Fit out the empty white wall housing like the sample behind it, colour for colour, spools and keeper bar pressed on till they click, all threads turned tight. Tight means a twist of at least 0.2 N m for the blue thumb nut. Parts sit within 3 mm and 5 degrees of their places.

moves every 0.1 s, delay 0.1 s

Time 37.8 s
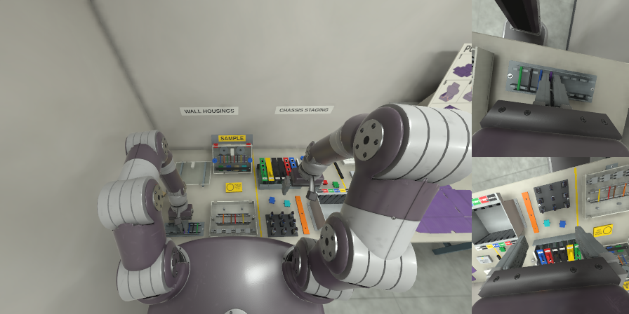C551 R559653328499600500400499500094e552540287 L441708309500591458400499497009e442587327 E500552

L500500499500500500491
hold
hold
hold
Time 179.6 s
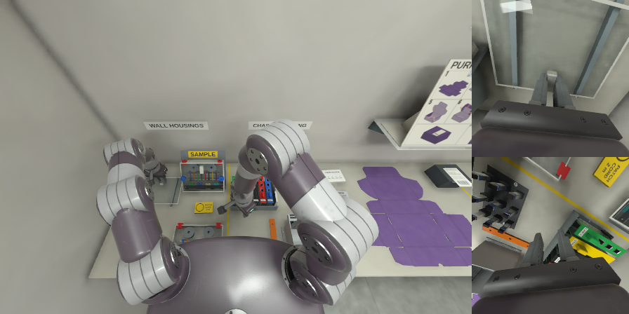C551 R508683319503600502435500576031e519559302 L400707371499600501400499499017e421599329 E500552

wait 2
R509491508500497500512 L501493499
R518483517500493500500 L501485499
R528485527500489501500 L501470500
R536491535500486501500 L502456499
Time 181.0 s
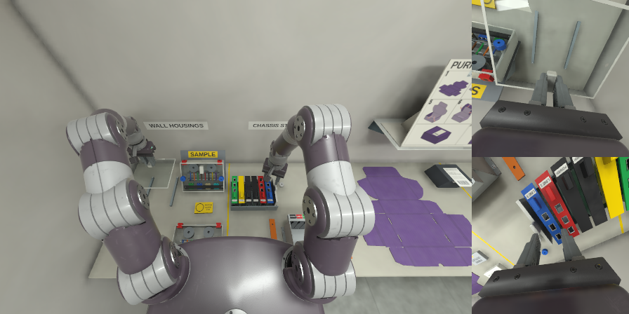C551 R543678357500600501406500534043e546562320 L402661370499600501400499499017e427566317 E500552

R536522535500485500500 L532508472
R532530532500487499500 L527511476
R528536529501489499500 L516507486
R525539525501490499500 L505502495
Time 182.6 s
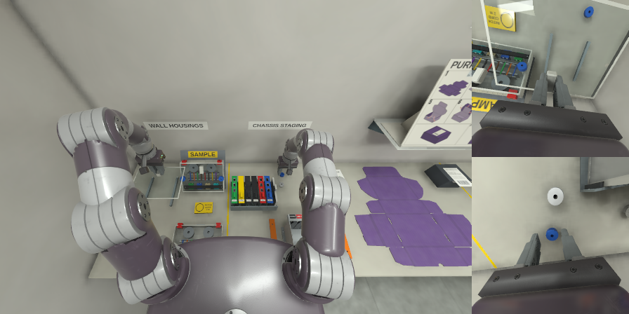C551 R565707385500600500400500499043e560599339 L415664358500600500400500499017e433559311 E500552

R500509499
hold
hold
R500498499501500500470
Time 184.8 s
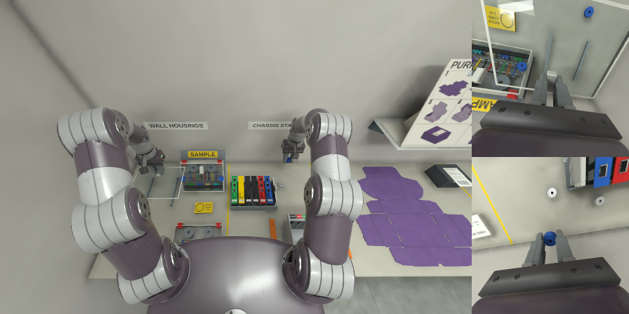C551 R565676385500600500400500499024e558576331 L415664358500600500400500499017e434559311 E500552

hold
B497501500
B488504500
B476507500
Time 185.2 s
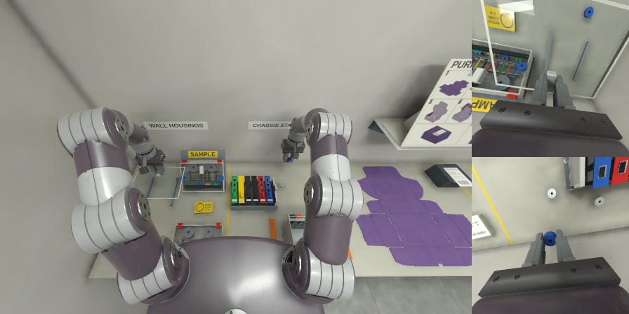C551 R564676385500600500400500499024e558576330 L415664358500600500400500499017e433559310 E500552

L499497495500501500500 B464511500
B454514500
R499497496 B447517500
B443518500
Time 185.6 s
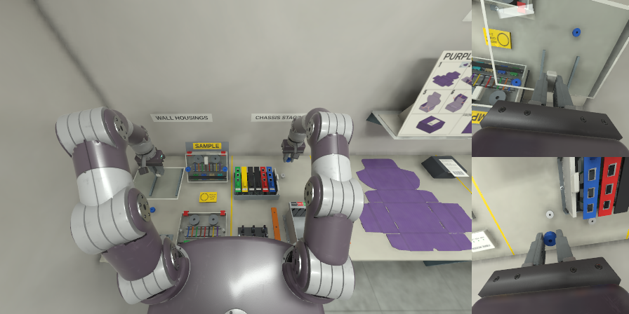C551 R564676384500600500400500499024e559575332 L415663357500600500400500500017e434559312 E500552

B441518500
L500500501 B442518500
B446517500
B453514500
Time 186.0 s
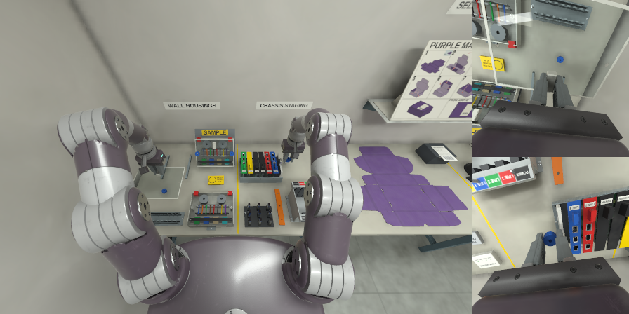C551 R565676385500600500400500499024e559576334 L415664358500600500400500500017e435559314 E500552

B462511500
B473508500
B486505500
hold
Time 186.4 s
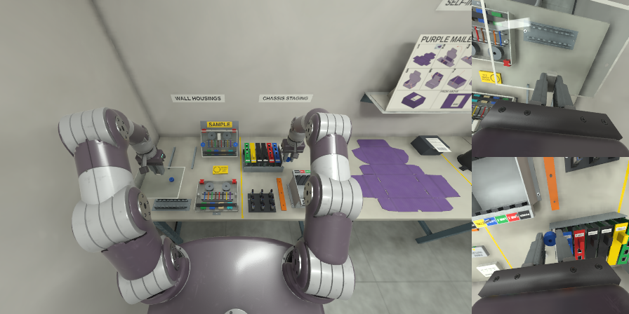C551 R565675386500600501400500499024e559576334 L415663359500600500400500500017e434560314 E500552

hold
hold
hold
hold
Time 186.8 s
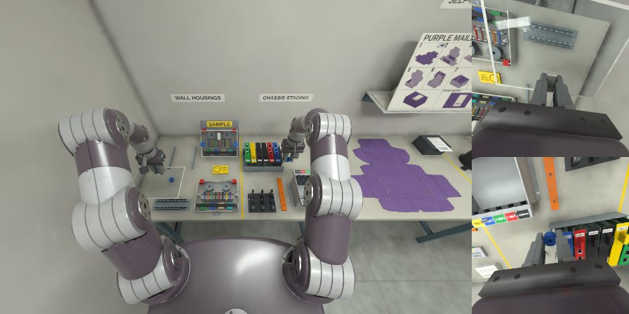C551 R565676385500600500400500499024e558576330 L415664358500600500400500500017e433560310 E500552

hold
hold
hold
L512501500
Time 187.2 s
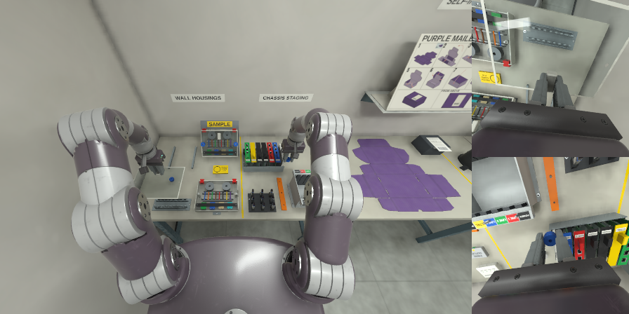C551 R565676385500600500400500499024e558576331 L415664358500600500400500500017e434559311 E500552

L524504500
L535510500
L543517501
L546521502
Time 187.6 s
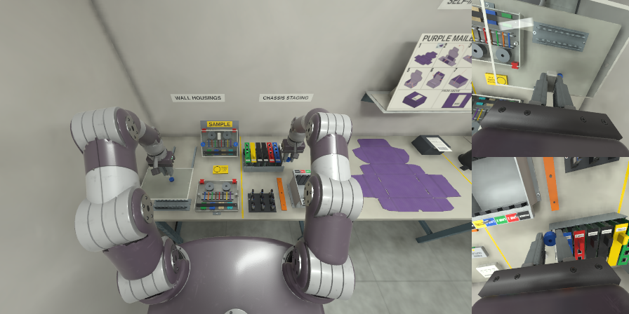C551 R565676385500600500400500499024e558576331 L427667359499600500400499499017e438560312 E500552

L547522502500499499500
L547522501
L547521501
L546521501
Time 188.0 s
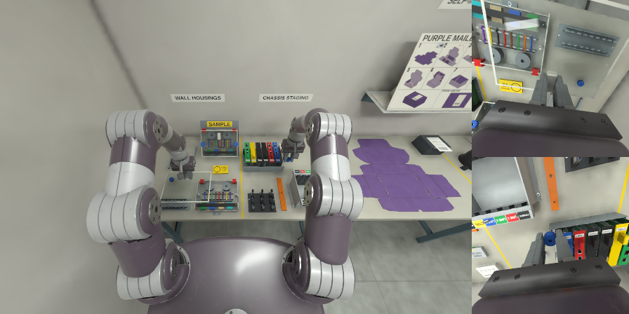C551 R565676385500600500400500499024e558576331 L447678360500600500400500498017e448564318 E500552

L546521502501500499500
L547522502
L545522501
L537521501
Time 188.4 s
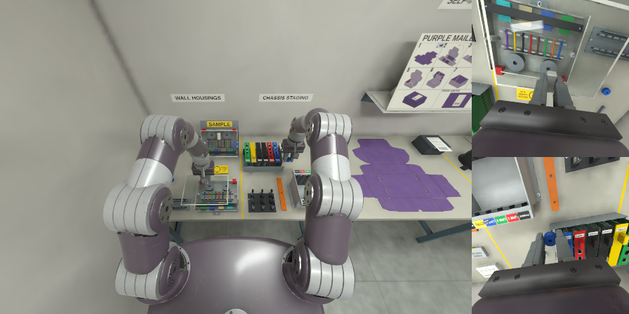C551 R565676385500600500400500499024e558576331 L467687361500600500400500498017e460572322 E500552

L527519501
L514511500
hold
hold
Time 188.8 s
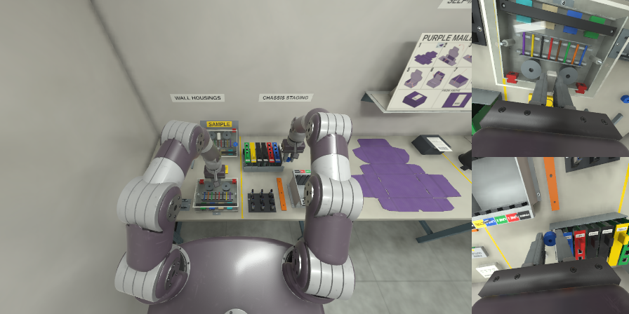C551 R564676385500600500400500499024e558576331 L477694362500600501400500498017e468578325 E500552

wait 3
L499499499
hold
L499499499
hold
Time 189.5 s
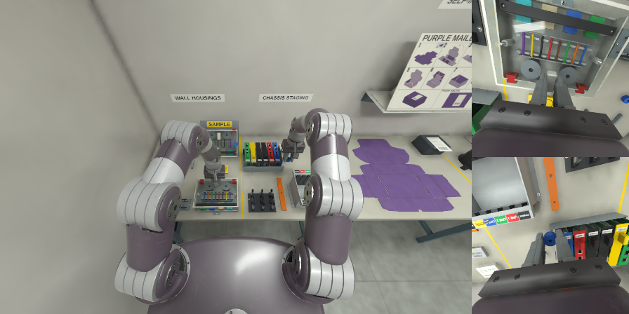C551 R564676385500600500400500499024e558576331 L477694362501600501400501498017e468578325 E500552

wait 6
L500505499
L500511499
L500513500
L500512500
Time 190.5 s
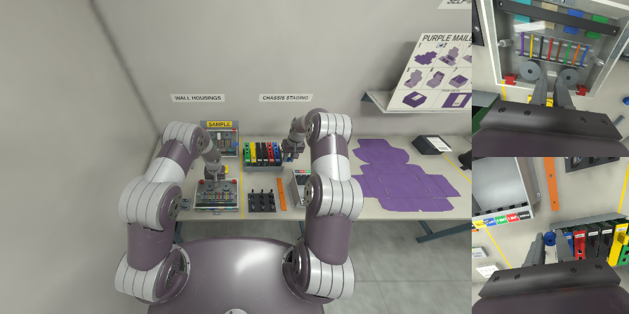C551 R564676385500600500400500499024e558576331 L477697362500600500400500498017e468581327 E500552

L500507499
hold
L499500498
hold
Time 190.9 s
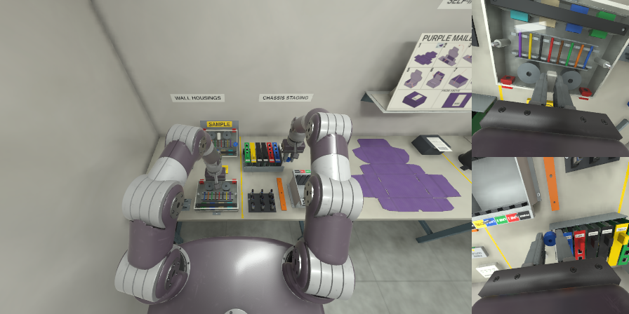C551 R564676385500600500400500499024e558576331 L477700362500600500400500498017e468583328 E500552

L499501499500500500513
hold
hold
hold
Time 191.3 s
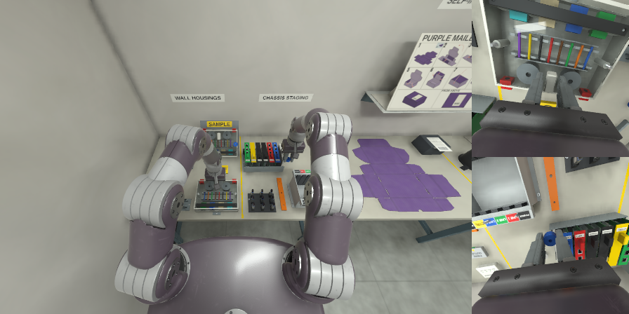C551 R564676385500600500400500499024e558576331 L477701362500600500400500498030e468584328 E500552

L500498499
L500492499
L498485499
L486481502
L473481505
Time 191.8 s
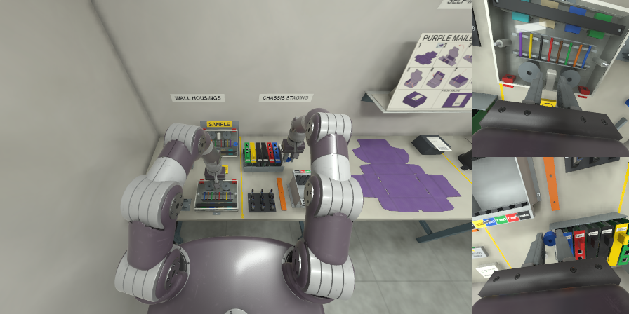C551 R564676385500600500400500499024e558576331 L477698362500600500400500498030e468581327 E500552

L461489507
L453499509500500500512
L450506510
L450508509
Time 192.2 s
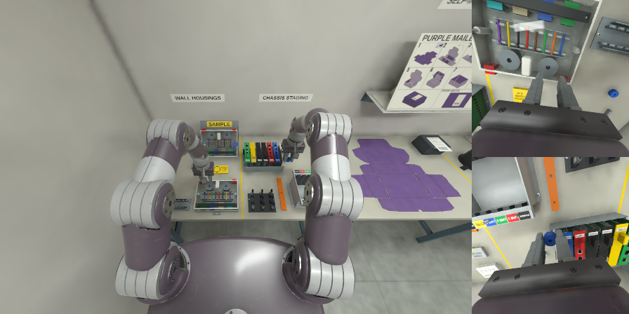C551 R564676385500600500400500499024e558576331 L461693366501600501400501498036e457578327 E500552

L450508509
L450508509
L450509509500501501500
L450509509
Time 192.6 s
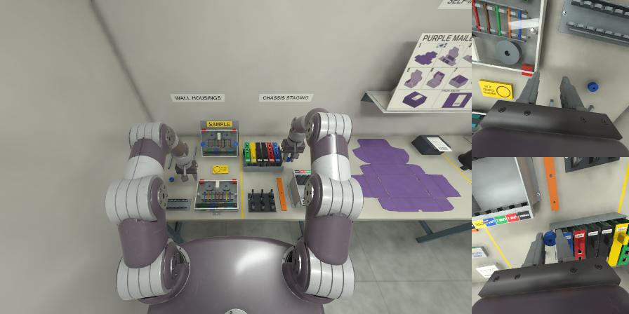C551 R565676385500600500400500499024e558576331 L439697370501600500400501498042e444583329 E500552

L450508510
L452508509
L462507507
L473505505
